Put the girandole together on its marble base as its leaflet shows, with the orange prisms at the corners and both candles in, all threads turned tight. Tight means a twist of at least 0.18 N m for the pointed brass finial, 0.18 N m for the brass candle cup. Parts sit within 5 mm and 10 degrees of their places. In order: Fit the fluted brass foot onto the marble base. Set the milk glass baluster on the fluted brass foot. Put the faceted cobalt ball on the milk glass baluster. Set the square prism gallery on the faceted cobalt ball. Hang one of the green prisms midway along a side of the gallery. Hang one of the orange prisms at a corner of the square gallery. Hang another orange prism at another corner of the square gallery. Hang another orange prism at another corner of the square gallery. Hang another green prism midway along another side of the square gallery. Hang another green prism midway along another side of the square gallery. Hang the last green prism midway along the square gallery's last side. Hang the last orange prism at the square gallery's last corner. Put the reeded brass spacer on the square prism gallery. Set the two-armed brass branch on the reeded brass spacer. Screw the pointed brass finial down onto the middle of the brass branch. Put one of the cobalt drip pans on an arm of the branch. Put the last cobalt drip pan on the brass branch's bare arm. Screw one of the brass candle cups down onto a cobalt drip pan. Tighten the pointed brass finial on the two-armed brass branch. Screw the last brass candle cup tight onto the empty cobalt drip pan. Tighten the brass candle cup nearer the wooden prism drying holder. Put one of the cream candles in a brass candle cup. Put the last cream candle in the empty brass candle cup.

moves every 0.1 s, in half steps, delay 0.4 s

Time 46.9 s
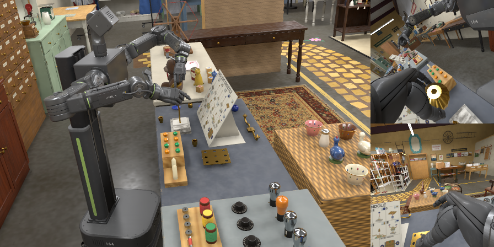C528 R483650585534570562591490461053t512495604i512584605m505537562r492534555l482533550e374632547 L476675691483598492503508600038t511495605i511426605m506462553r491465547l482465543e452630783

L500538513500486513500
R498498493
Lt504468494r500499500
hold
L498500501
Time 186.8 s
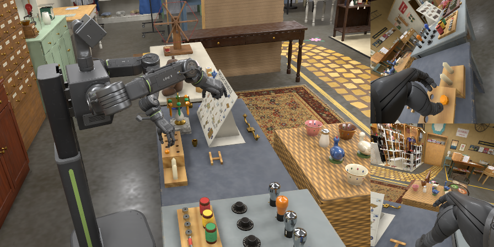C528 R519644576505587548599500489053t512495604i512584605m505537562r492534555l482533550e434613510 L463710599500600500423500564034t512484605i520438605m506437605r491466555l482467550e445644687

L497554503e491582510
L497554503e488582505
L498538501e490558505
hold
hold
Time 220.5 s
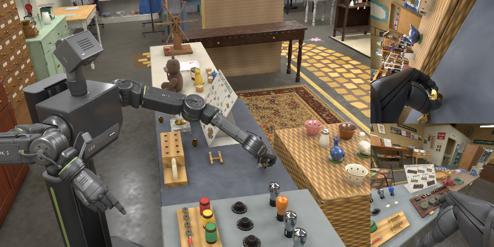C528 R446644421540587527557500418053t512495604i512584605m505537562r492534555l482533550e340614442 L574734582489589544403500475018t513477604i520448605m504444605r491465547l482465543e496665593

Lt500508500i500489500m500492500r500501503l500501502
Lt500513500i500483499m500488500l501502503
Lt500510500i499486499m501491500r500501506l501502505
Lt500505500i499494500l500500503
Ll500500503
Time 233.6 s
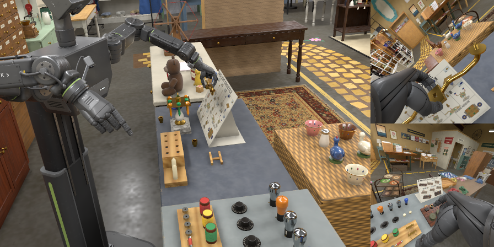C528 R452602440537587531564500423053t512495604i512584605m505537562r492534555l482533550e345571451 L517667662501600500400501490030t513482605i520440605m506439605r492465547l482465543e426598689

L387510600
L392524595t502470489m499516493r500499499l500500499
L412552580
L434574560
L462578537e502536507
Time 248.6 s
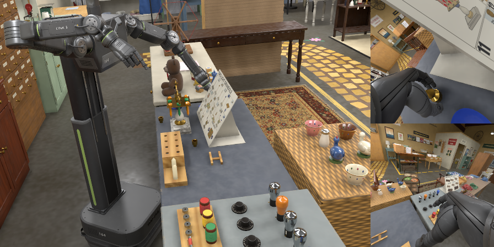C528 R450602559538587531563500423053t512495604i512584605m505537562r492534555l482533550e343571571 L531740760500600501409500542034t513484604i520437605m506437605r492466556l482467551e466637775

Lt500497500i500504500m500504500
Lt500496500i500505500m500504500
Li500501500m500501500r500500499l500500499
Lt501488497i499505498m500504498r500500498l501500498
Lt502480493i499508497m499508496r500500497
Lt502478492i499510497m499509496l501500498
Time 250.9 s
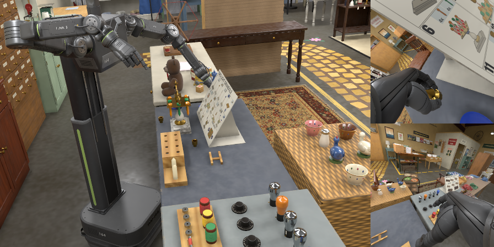C528 R450602559538587531563500423053t512495604i512584605m505537562r492534555l482533550e343571571 L531731760500600501409500542018t513477604i520446605m505445605r492465548l482466544e466629780

R496442501e502442501 L498440501e502442499
R496456499e501448498 L496456499e502456492
L498474499
hold
hold
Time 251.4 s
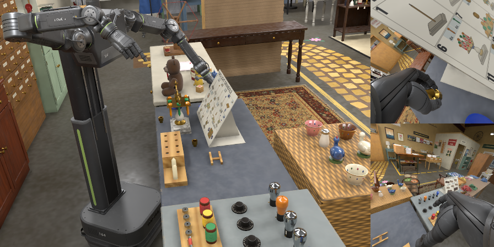C528 R450594559537588531563500423053t512495604i512584605m505537562r492534555l482533550e343564571 L531722760500600501409500542018t513477604i520446605m505445605r491465547l482465543e466620781

R498496501
hold
hold
hold
B501498503
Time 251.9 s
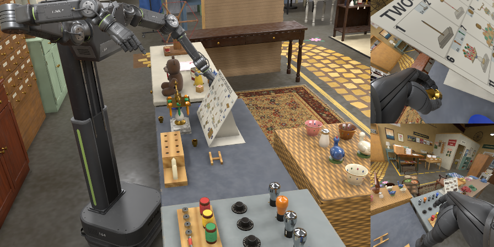C528 R450588558538587531563500423053t512495604i512584605m505537562r492534555l482533550e343557571 L531717760500600501409500542018t513477604i520446605m505445605r491465547l482465543e467615780

B504489515
B510477532
L495496494500500500500 B516466548
B519459557
L498496491t501479493r500499500 B520457560
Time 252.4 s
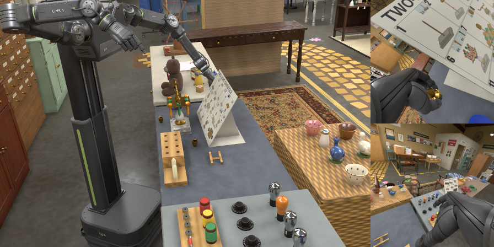C528 R451588559537587531564500423053t512495604i512584605m505537562r492534555l482533550e344557571 L531717760500600500409500542018t513477604i520446605m505445605r491465547l482465543e466615780

B518461554
B514470542
L497502510 B508483525
hold
hold
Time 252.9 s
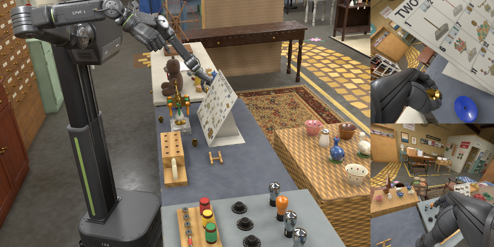C528 R470588554532587536575500433053t512495604i512584605m505537562r492534555l482533550e366557548 L519717766500600500404500527018t513477604i520446605m505445605r491465547l482465543e450614775

hold
hold
hold
hold
hold
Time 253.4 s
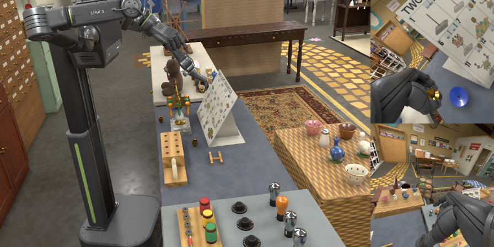C528 R485588554528588539581500442053t512495604i512584605m505537562r492534555l482533550e378557538 L511717769500600500401500517018t512477604i520446605m505445605r491464547l482465543e443615772

hold
hold
L488488484500502500500
L478476460500504500500
L464460431500506500500
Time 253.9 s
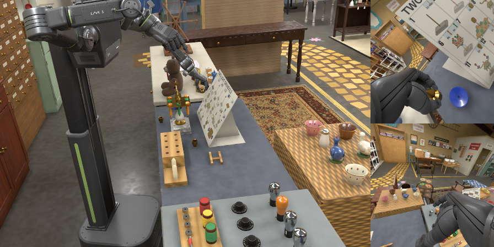C528 R485588553528587539581500442053t512495604i512584605m505537562r492534555l482533550e378557538 L511717769500600500401500517018t512477604i520446605m505445605r491464547l482465543e443614772

L453446411500510500500
L445434396500512500500
L441428389499514498500
L439426384498514499500
L439426382498514499500
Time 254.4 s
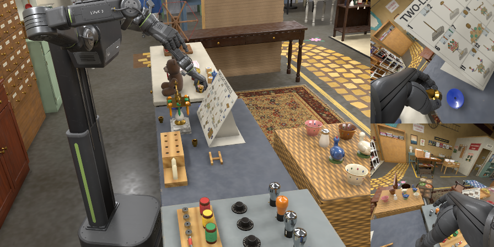C528 R485588554528588539581500442053t512495604i512584605m505537562r492534555l482533550e378557538 L509715764499600500402499518018t512477604i520446605m505445605r491464547l482465543e440613775

L438428379498514499500
L438428379498514499500
L436428379498512499500
L435428381499512502500
L435428383499512502500
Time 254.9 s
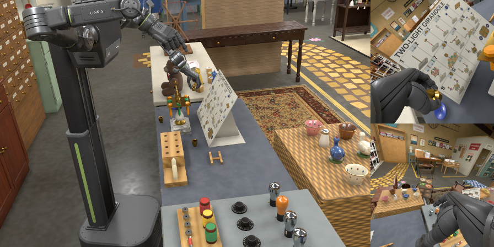C528 R485588554528587539581500442053t512495604i512584605m505537562r492534555l482533550e378557538 L499703745500600501403500526018t512477604i520446605m505445605r491464547l482465543e430607782

L437430383499514502500e522508490
L439434388499514502500
L445444396498512499500
L458474425498510499500
L472504452t503478492i497512496m501510496
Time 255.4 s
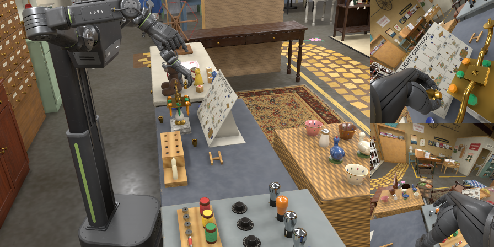C528 R485588554528587539581500442053t512495604i512584605m505537562r492534555l482533550e378557538 L486687719501600501406500535018t512477604i520446605m505445605r491464547l482465543e429605782

L486516477
L492514491
hold
hold
hold
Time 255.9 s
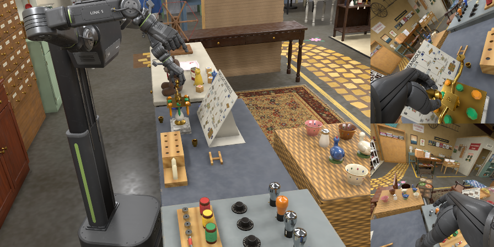C528 R485588554528587539581500442053t512495604i512584605m505537562r492534555l482533550e378557538 L477678701501600500409500541018t512477604i520446605m505445605r491464547l482465543e434610779

hold
L498510501
L497520503
L497526503
L497526503
L498522501
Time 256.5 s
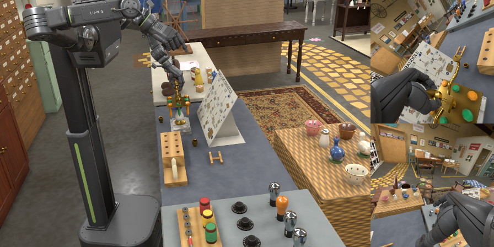C528 R485588554528587539581500442053t512495604i512584605m505537562r492534555l482533550e378557538 L476681699501600500409501542019t513477604i519446605m506445605r491464547l482465543e435612778

L498520501
L498516499
L498516501
hold
hold
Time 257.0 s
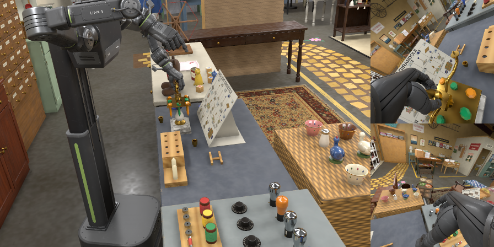C528 R485588554528587539581500442053t512495604i512584605m505537562r492534555l482533550e378557538 L476685699500600500409500542019t513477604i519446605m506445605r491464547l482465543e435614777

hold
L496502501500522500500
L496502501502546501500
L496502501501578502500
L496502501501602502500
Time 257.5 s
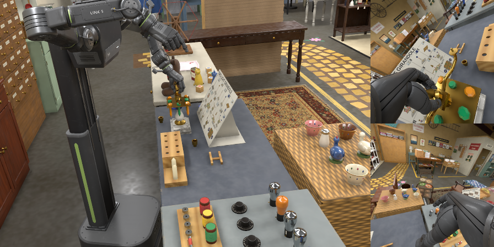C528 R485588554528587539581500442053t512495604i512584605m505537562r492534555l482533550e378557538 L476688699501600500409501542019t513477604i519446605m506445605r491464547l482465543e435615777

L496502501499610502500e538446497
L498500501496608499500
L499500502496600499500t505479493i500511496m499511496
L501500502498600499500
L501500502498608499500
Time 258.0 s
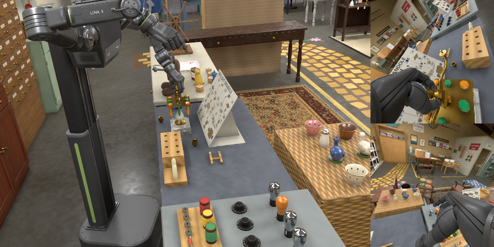C528 R485588554528587539581500442053t512495604i512584605m505537562r492534555l482533550e378557538 L476688699499600501429498571019t511476604i518446605m506444605r491464547l482465543e436610778

L500500500498620499500e557506456
L498500499496632501500
L498498499495642503500
L498498499497648503500e578518419
L497498497497652503500e584508406
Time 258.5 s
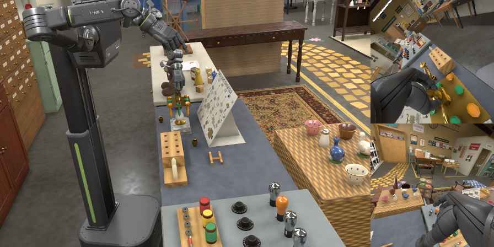C528 R485588554528587539581500442053t512495604i512584605m505537562r492534555l482533550e378557538 L476688700500600502494498600018t512476604i520446605m506444605r491464547l482465543e445603775

L497500497499652502500e588490395
L497498497499652502500e592464379
L498498499502652501500e586450373
L498498499502652501500m500507497e577440368
L498498499504652501500e560446374
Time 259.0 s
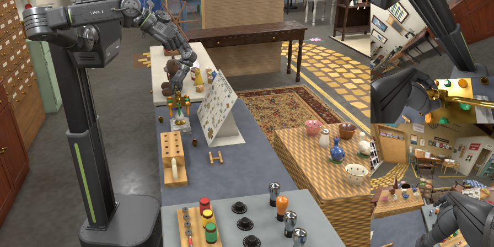C528 R485588554528587539581500442053t512495604i512584605m505537562r492534555l482533550e378557538 L476688700501600500570499571018t513477604i520446605m505445604r491464547l482465543e458605763

L498498499504652501500t498477492e546448380
L500498500504652501500e533454395
L498498501502648501500
L498498499502634501500e518458420
L498498499502612501500e511454426
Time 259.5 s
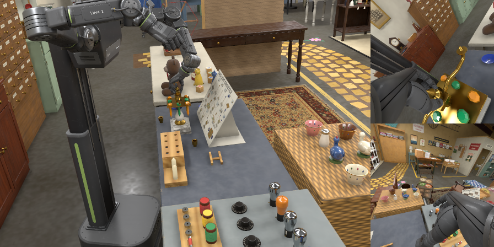C528 R485588554528588539581500442053t512495604i512584605m505537562r492534555l482533550e378557538 L476688699501600499594499466018t516478604i520446605m506447604r491464547l482465543e474597740

L498498499502576501500
Lt498480493m499510497
hold
hold
hold
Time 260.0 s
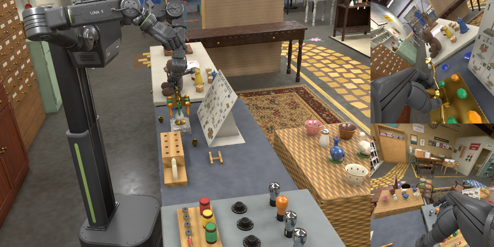C528 R485588554528587539581500442053t512495604i512584605m505537562r492534555l482533550e378557538 L476688699500600500527499404019t515476604i520445605m506445605r491464547l482465543e479588723

L496498501
Lt500486495i498509497m500508497
L496500501498496499500t500496499i499503499m500502499
L496500501498492499500t500501500i500499500m500499500
L496498501500484500500t500501500i500499500m500498500
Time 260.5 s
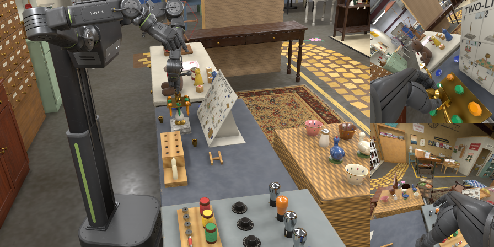C528 R485588554528587539581500442053t512495604i512584605m505537562r492534555l482533550e378557538 L476688699500600500509500400019t513476604i520445605m506445605r491464547l482465543e479586719

L498498501500470500500t500501500i500498500m500498500
L498496501500436500500t500502500i500498500m500498500
L498494501500400500500t499505500i500495500m500496500r500500501l500500501e496514543
L499494502500374500500i500495500r500502503l500501503
L499496502498362499500i500498500r500502506l500502505
L499498504498358499500r500501504l500501503e480520580
